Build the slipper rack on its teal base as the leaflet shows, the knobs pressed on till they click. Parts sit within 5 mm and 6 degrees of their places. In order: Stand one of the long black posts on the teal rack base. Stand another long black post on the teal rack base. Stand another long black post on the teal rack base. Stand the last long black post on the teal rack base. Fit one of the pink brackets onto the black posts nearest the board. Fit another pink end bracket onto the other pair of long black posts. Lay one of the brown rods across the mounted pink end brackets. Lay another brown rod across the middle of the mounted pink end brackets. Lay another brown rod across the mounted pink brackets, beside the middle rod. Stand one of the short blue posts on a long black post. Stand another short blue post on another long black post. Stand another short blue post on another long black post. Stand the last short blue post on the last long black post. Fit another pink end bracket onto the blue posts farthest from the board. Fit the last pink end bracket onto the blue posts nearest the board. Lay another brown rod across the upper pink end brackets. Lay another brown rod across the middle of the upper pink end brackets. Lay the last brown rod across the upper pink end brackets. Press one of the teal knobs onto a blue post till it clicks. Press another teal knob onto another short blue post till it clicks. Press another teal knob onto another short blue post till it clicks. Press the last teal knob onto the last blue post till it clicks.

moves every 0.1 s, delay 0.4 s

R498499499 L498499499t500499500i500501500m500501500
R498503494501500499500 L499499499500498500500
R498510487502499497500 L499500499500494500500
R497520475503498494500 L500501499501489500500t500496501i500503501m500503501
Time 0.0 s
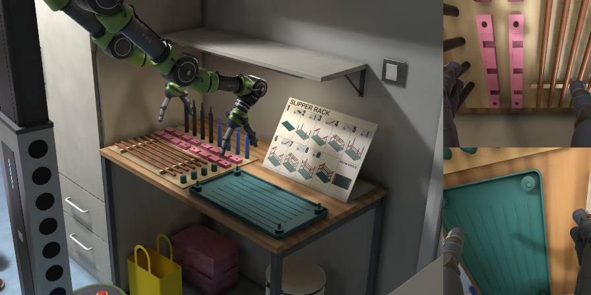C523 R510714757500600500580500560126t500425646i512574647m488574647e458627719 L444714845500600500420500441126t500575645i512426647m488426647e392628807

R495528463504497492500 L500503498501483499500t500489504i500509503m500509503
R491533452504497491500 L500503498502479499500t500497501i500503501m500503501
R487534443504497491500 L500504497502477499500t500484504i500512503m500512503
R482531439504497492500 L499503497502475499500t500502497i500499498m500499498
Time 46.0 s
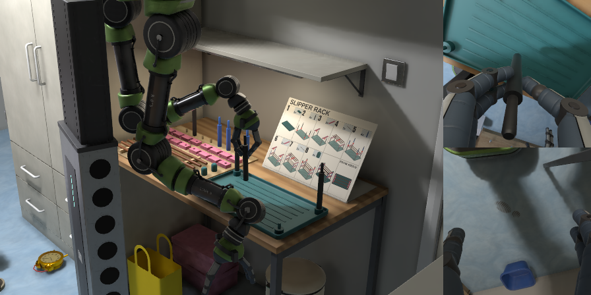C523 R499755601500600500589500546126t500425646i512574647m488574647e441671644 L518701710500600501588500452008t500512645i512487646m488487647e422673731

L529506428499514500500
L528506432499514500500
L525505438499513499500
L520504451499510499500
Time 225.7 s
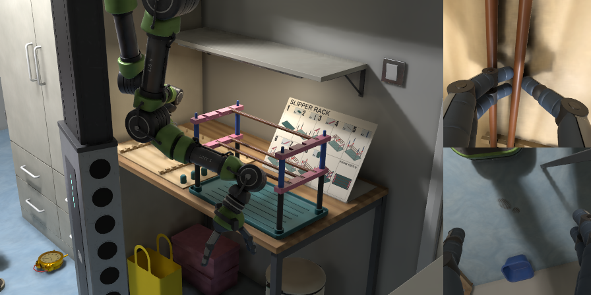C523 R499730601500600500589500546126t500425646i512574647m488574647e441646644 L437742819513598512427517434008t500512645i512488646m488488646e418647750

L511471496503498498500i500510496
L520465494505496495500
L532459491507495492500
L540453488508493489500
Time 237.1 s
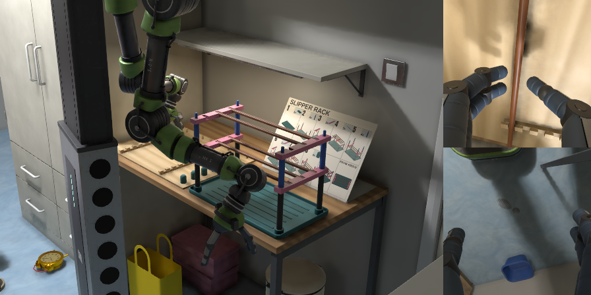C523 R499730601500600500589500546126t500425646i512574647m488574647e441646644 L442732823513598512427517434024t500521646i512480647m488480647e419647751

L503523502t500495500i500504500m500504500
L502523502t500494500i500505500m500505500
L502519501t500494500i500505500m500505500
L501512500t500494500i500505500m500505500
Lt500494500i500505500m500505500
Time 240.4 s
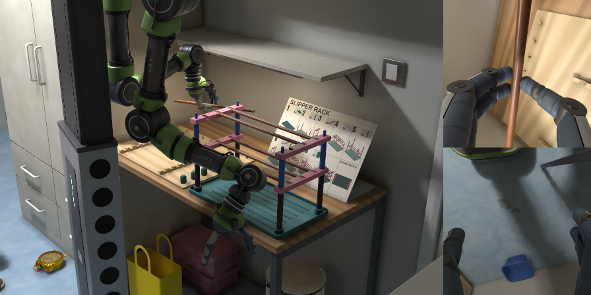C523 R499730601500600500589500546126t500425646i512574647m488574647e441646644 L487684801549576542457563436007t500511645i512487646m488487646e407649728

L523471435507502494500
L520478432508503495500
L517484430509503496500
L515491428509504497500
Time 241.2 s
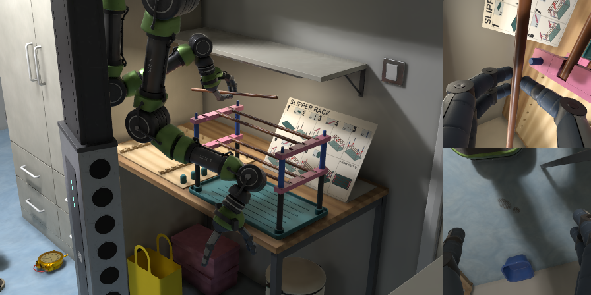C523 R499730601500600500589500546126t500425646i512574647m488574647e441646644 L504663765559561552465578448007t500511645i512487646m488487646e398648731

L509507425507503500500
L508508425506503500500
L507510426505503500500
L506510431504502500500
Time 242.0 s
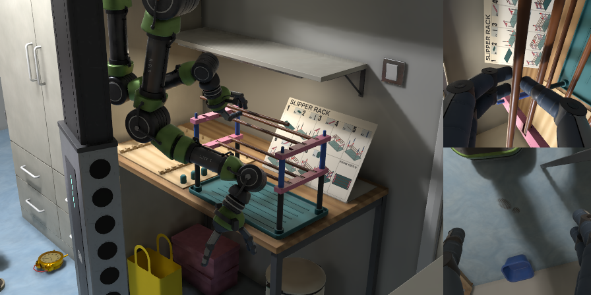C523 R499730601500600500589500546126t500425646i512574647m488574647e441646644 L511666719563552558463586464007t500511645i512487646m488487646e412649733

L500502489500501500500
hold
hold
hold
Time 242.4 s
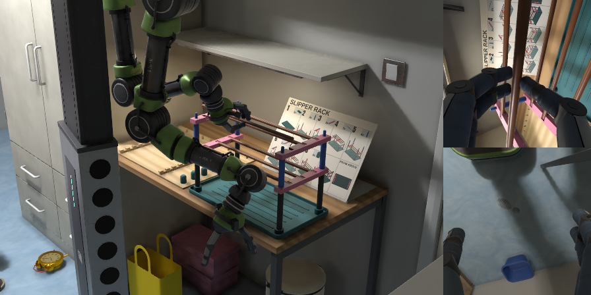C523 R499730601500600500589500546126t500425646i512574647m488574647e441646644 L512669704564550559463587466007t500511645i512487646m488487646e418648728

hold
hold
L498499501
hold
hold
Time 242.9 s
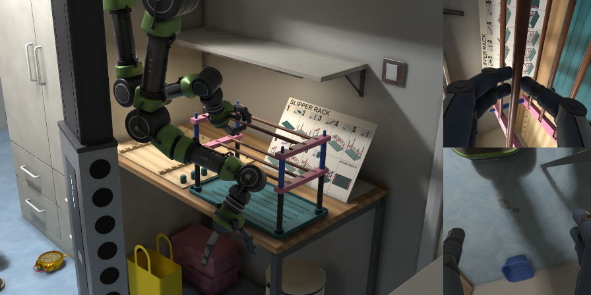C523 R499730601500600500589500546126t500425646i512574647m488574647e441646644 L513669702564550558463587467007t500511645i512487646m488487646e418648727

Lt500489496i500511496
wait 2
L498506501
L498513500499500499500
L498516500
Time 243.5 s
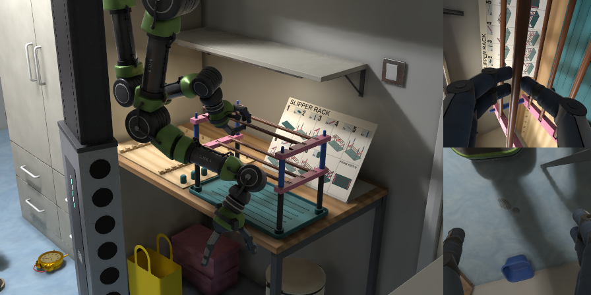C523 R499730601500600500589500546126t500425646i512574647m488574647e441646644 L512669702564550558463587467007t500512645i512488646m488487646e418648727

L498516500
L498516501
L499516501
L499512500
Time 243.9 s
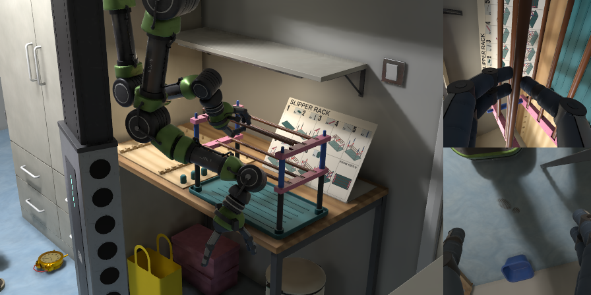C523 R499730601500600500589500546126t500425646i512574647m488574647e441646644 L512672702564550558463587466007t500512645i512488646m488487646e417648728

L499507500
hold
hold
hold
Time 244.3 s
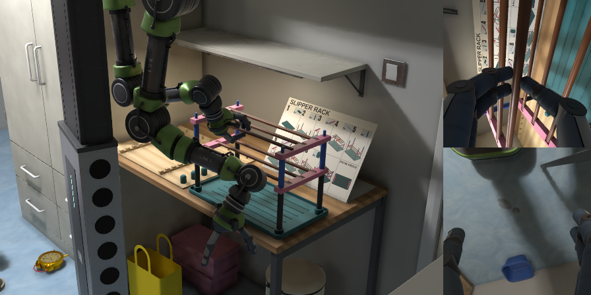C523 R499730601500600500589500546126t500425646i512574647m488574647e441646644 L512677702564550558463587466007t500512645i512488646m488487646e416649729

Lt500494498i500506498m500505498
L499499500t500501500i500501500m500501500
Lt500502500i500499500m500499500
Lt500503500i500498500m500498500
Lt500503500i500496500m500496500
Lt500506500i500495500m500495500
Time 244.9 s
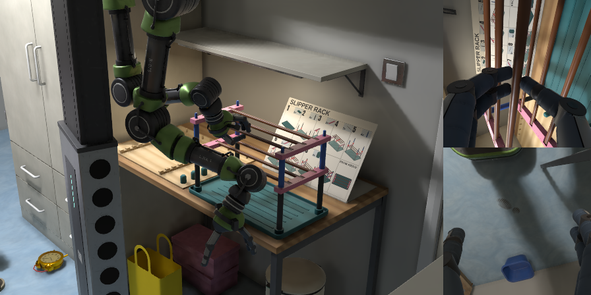C523 R499730601500600500589500546126t500425646i512574647m488574647e441646644 L512677702564550558463587466008t500511645i512487647m488487646e416649729

Li500497500m500497500
hold
hold
hold
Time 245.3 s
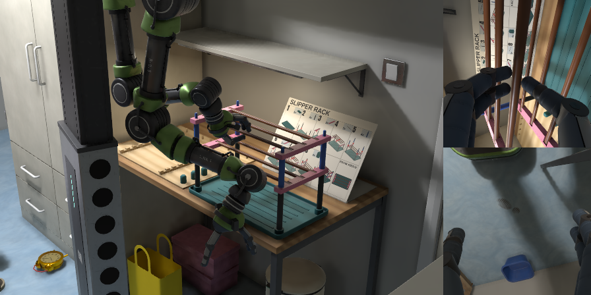C523 R499730601500600500589500546126t500425646i512574647m488574647e441646644 L512677702564550558463587466014t500515645i512484647m488484647e416649729

L492495495t500501500i500499500
L485490490t500502500i500498500m500498500
L476489489498499500500
L470491493496497500500
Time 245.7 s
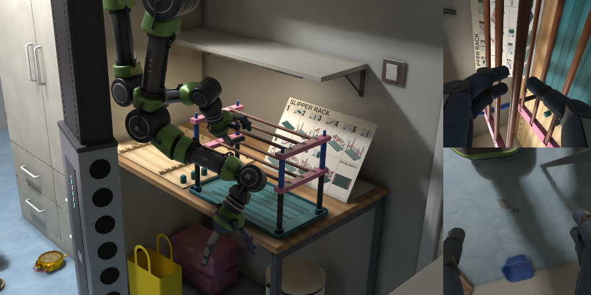C523 R499730601500600500589500546126t500425646i512574647m488574647e441646644 L512677702564550558463587466021t500519645i512482647m488482647e416649729

L461496502493495501500
L452500511491492502500t500501500i500499500m500499500
L443504519488489503500
L437506525486487504500t500501500i500498500m500499500
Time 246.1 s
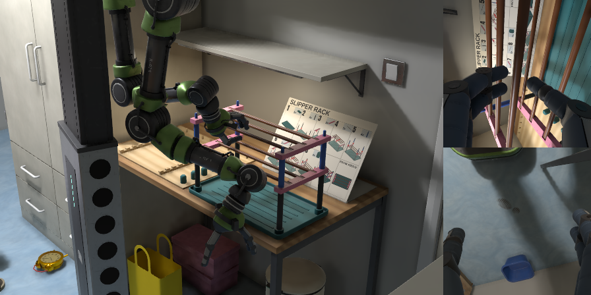C523 R499730601500600500589500546126t500425646i512574647m488574647e441646644 L508675699564551558463586465024t500521646i512480647m488480647e415649730

L434508529485486504500t500501500m500499500
L434508532485485505500t500501500m500498500
L436509536485485505500t500501500
L439510540485484506500t500502500i500499500
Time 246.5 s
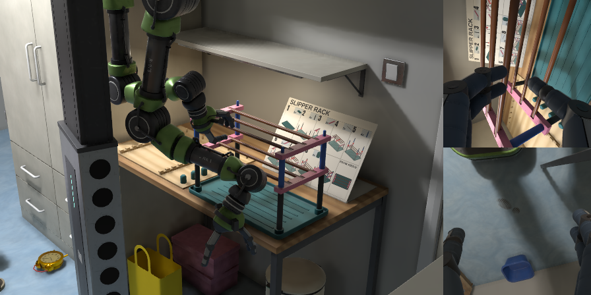C523 R499730601500600500589500546126t500425646i512574647m488574647e441646644 L493675702558558557465581453026t500522646i512479647m488479647e405648739

L443511545485484506500m500499500
L447512549485484506500t500502500i500498500m500498500
L456512549486484507500
L465512548487485507500m500499500
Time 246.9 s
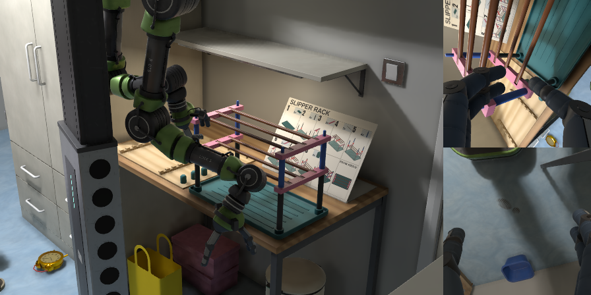C523 R499730601500600500589500546126t500425646i512574647m488574647e441646644 L473678712546570555470571436028t500523646i512478647m488478647e390644754

L475511545489485507500t500501500i500498500m500499500
L484511543490485507500
L491512543491485508500i500500499
L498514544491485509500t500501500i500499500m500499500
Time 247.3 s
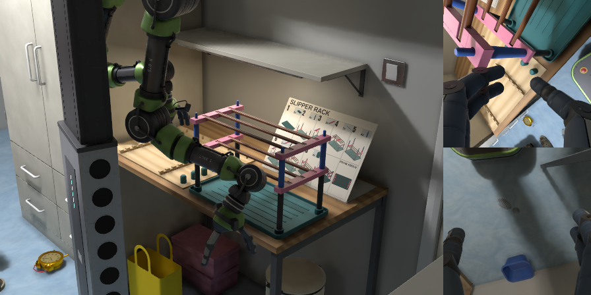C523 R499730601500600500589500546126t500425646i512574647m488574647e441646644 L457682727532581550478557421032t500525646i512476647m488476647e367634757

L505516548491484509500i500500499
L512522548490484509500t500502500i500498500m500498500
L517531545489483508500t500501500i500499500m500499500
L520543537486484506500t500501500i500498500m500498500
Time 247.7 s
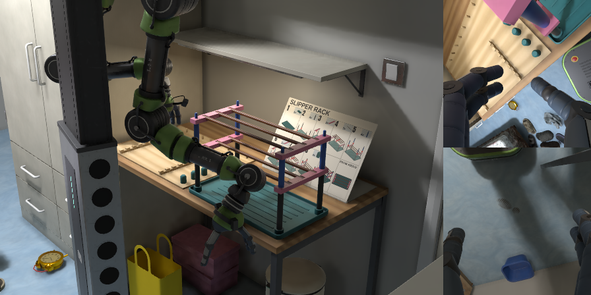C523 R499730601500600500589500546126t500425646i512574647m488574647e441646644 L451686741518588544487546412033t500526646i512476647m488475647e358632731

L522554529484485503500i500499500m500499500
L523562520483486501500t500501500i500498500m500499500
L523566511482488499500i500499500
L522565505483489497500t500501500i500499500m500499500
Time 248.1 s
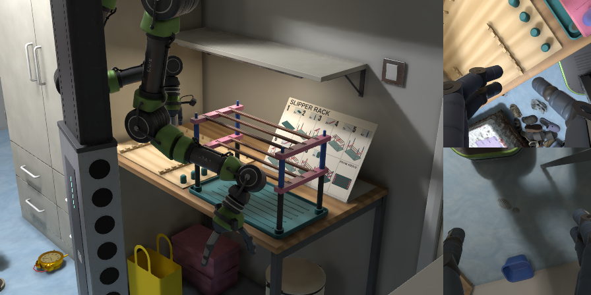C523 R499730601500600500589500546126t500425646i512574647m488574647e441646644 L454694754502594535499535406036t500527646i512474647m488474647e377641716

L519561500484491496500t500501500i500499500
L516551498486493496500
L512539497489495497500
L507525497493496498500
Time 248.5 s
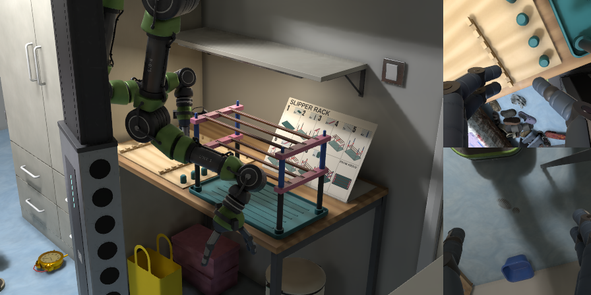C523 R499730601500600500589500546126t500425646i512574647m488574647e441646644 L461713760497598517512517402038t500528646i512473647m488473647e393646719

hold
L501505499
hold
hold
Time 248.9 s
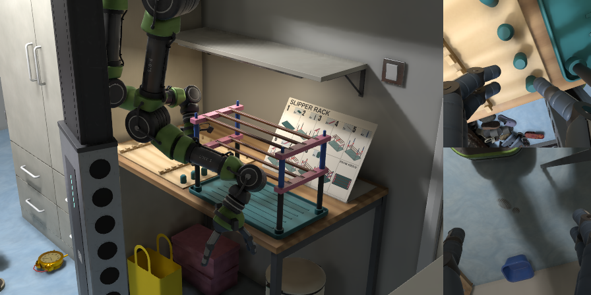C523 R499730601500600500589500546126t500425646i512574647m488574647e441646644 L467729759499600502520502402040t500529646i512472647m488472647e400648723

hold
hold
L499501500t500499500i500501500m500501500
L499507500500501500500t500497499i500502499m500503499
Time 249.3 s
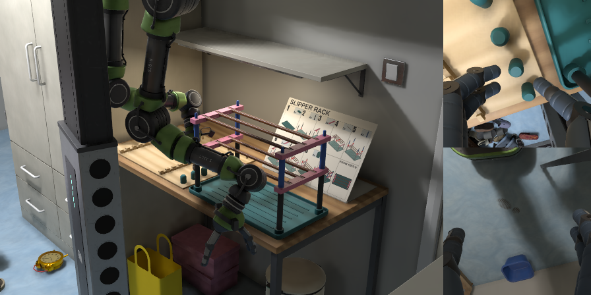C523 R499730601500600500589500546126t500425646i512574647m488574647e441646644 L467731759500600500522500402040t500529646i512472647m488472647e401648723

L499514500t500492498i500506499m500506499
L500521499t500496499i500502500m500503499
L500525499t500490497i500507498m500508498
L500525499t500497501i500503501m500504501
L500521500i500503501m500503501
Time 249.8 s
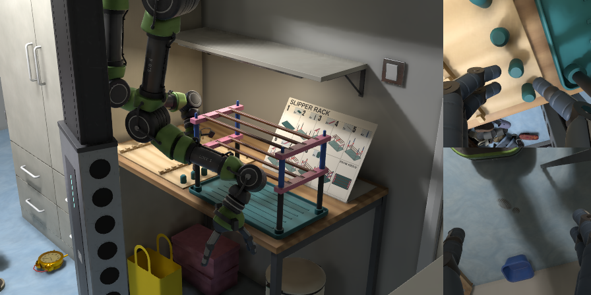C523 R499730601500600500589500546126t500425646i512574647m488574647e441646644 L467733759500600500521500402035t500526645i512474646m488475646e401648724

L499514500t500499502i500502501m500502501
Lt500497501i500504500m500505500
Lt500496500i500505500m500505500
Lt500495500i500505500m500505500
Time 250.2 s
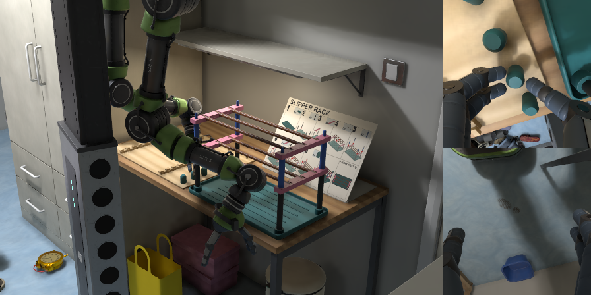C523 R499730601500600500589500546126t500425646i512574647m488574647e441646644 L467741759500600500521500402024t500520645i512478646m488480646e404648726

Lt500495500i500504500m500505500
Lt500498499i500502499m500502499
Lt500489495i500509497m500509497
Lt500479489i500516493m500516492
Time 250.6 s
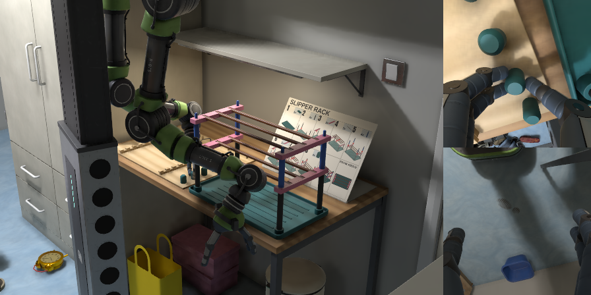C523 R499730601500600500589500546126t500425646i512574647m488574647e441646644 L467742759500600500521500402017t500517646i512483647m488484647e404648726

Lt500475487i500520492m500520491
Lt500477488i500520491
L500499499
hold
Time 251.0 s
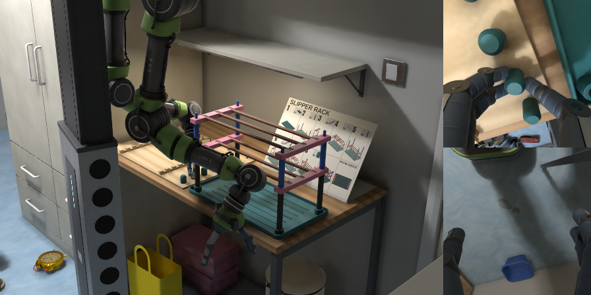C523 R499730601500600500589500546126t500425646i512574647m488574647e441646644 L467742759500600500521500402013t500514644i512484646m488486646e404648726

hold
L500500499
hold
hold
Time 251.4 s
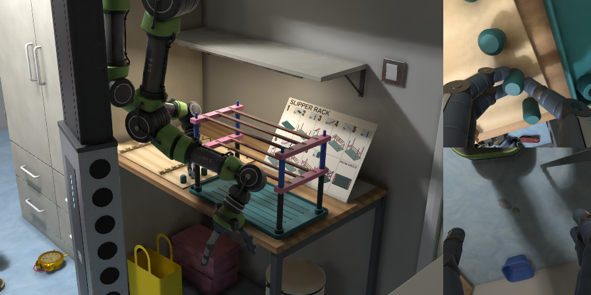C523 R499730601500600500589500546126t500425646i512574647m488574647e441646644 L467742759500600500521500402011t500513644i512484646m488486646e404648726

hold
L499489500
L497478500500500501500
L491464499502501505500
L485455497505502508500
L478446494508503511500
L473439491509503511500
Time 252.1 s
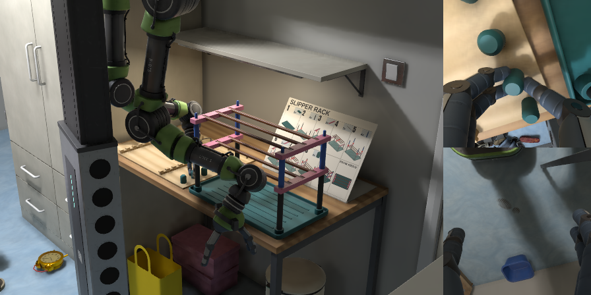C523 R499730601500600500589500546126t500425646i512574647m488574647e441646644 L467740759500600500521500402011t500513644i512484646m488486646e403648726

L471435486509501510500
L470434481507498507500
L472434475504494502500t500479490i500520491m500520491
L476436470502492499500
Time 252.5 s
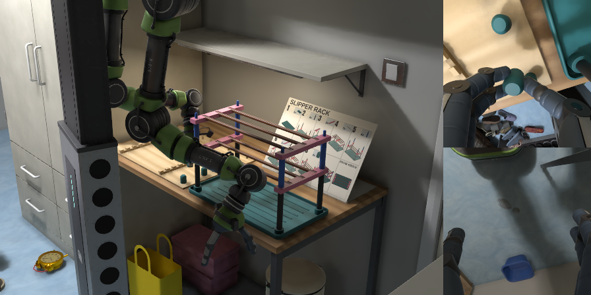C523 R499730601500600500589500546126t500425646i512574647m488574647e441646644 L462725757491599507518508402011t500513644i512484646m488486646e396647721

L484437463500491497500
L493440458498491496500
L503443454496491497500
L512446451495492498500
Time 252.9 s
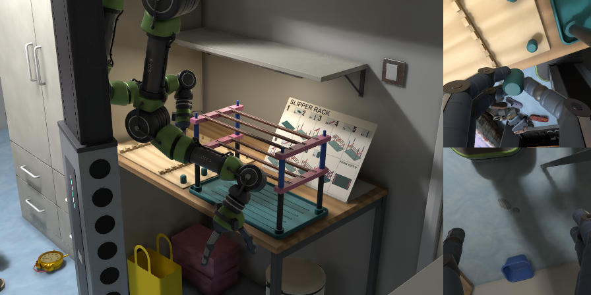C523 R499730601500600500589500546126t500425646i512574647m488574647e441646644 L453704751486598513521515403011t500513644i512484646m488486646e384643716

L521449451494494500500
L528451453494494500500
L533454463494494498500
L537457474494493496500
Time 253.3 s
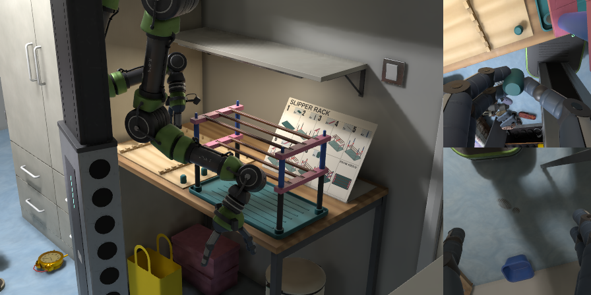C523 R499730601500600500589500546126t500425646i512574647m488574647e441646644 L453686737488599509531513406011t500513644i512484646m488486646e374640718

L538461490495493493500
L538465503496492492500
L531473511498493492500
L523481514499494493500
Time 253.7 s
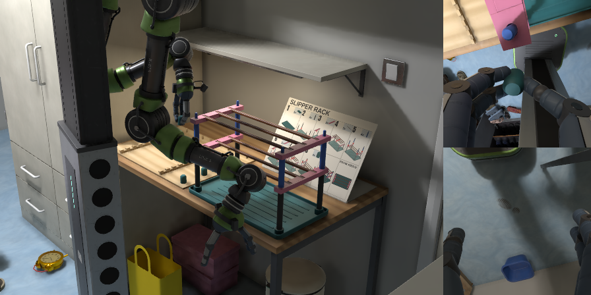C523 R499730601500600500589500546126t500425646i512574647m488574647e441646644 L462672725489599503537507407011t500513644i512484646m488486646e381644728

L514489510
hold
hold
L500499501500500499500
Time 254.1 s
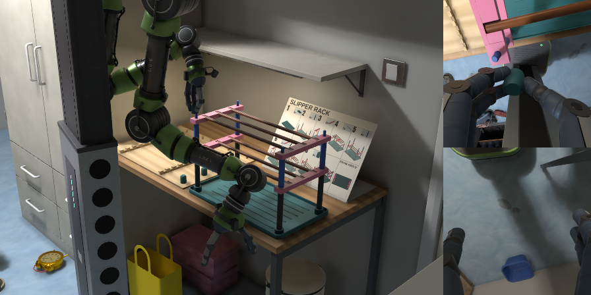C523 R499730601500600500589500546126t500425646i512574647m488574647e441646644 L473662727497600500544501410011t500513644i512484646m488486646e392647729

hold
hold
L496503506502500501500
L493506512504500503500
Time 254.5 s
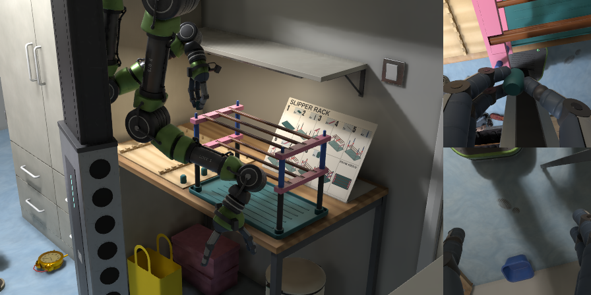C523 R499730601500600500589500546126t500425646i512574647m488574647e441646644 L475661728500600499546500411011t500513644i512484646m488486646e393647729

L491509515506500504500
L491511515505500503500
L493512510504500502500
L495513506
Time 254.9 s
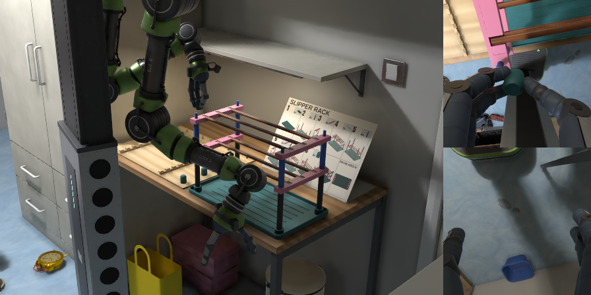C523 R499730601500600500589500546126t500425646i512574647m488574647e441646644 L474662729499600501545501411011t500513644i512484646m488486646e393647728

L497514503
L498515501
L499516500
L499515500
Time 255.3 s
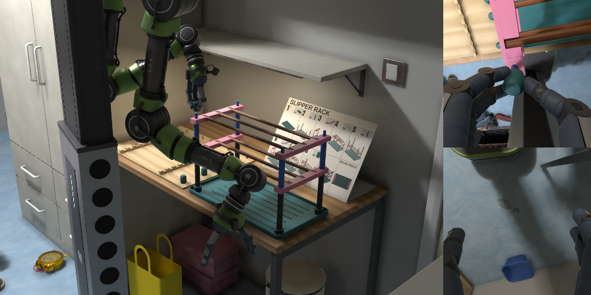C523 R499730601500600500589500546126t500425646i512574647m488574647e441646644 L472665733496600505545507411011t500513644i512484646m488486646e391646728

L499511500
hold
Lt500480491i500521491
hold
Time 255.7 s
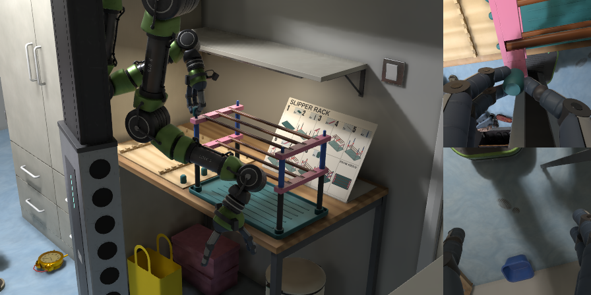C523 R499730601500600500589500546126t500425646i512574647m488574647e441646644 L472670734496600506545507411011t500513644i512484646m488486646e389646727

hold
L500506500
L499511500
L499514500
L499516500
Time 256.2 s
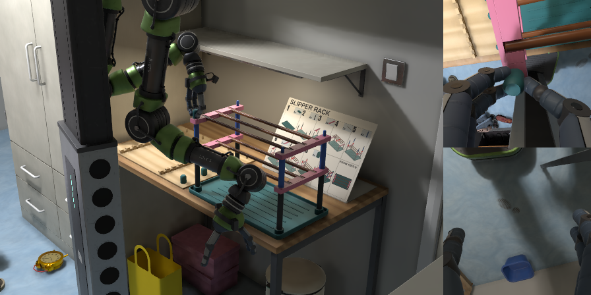C523 R499730601500600500589500546126t500425646i512574647m488574647e441646644 L472671734496600506545507411011t500514644i512484646m488486646e388646727

L499516501500500501500t500477488i500518493m500518492
L499516501
hold
L499513501
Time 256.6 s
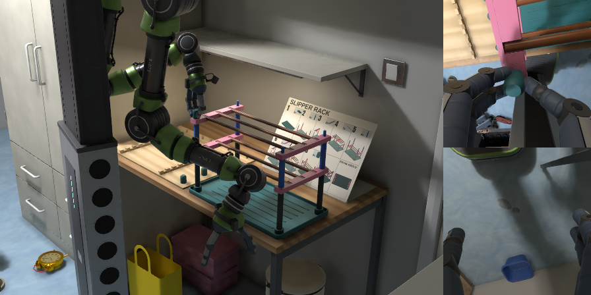C523 R499730601500600500589500546126t500425646i512574647m488574647e441646644 L472672733497600506546507411011t500514644i512485645m488487645e388645727

L498508502
L498503502
L499499502
L499495501
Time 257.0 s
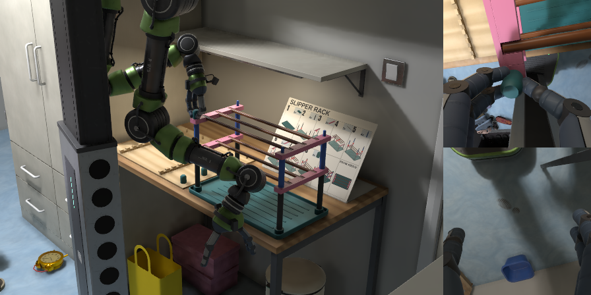C523 R499730601500600500589500546126t500425646i512574647m488574647e441646644 L472673733497600507546508411010t500511642i512483645m488485645e388645727

L499493501
L499492500
hold
hold
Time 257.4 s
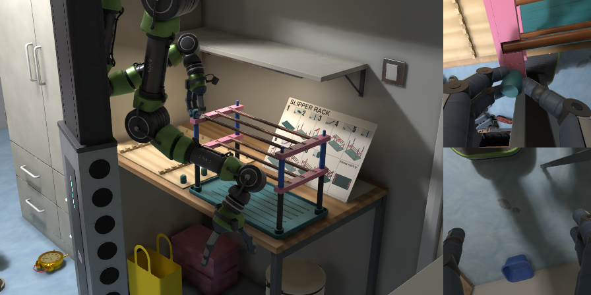C523 R499730601500600500589500546126t500425646i512574647m488574647e441646644 L472672734496600507545508411011t500512642i512483646m488485646e388646727

hold
hold
hold
L500503500
